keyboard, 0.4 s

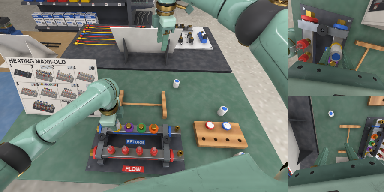R 77 311 526, 0 100 1, 21 1 -98, 53. L -123 511 245, -1 100 0, 5 0 100, 35. Base. Camera 630, 0 79 61, 100 0 0

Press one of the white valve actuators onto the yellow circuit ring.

L> r2 z14
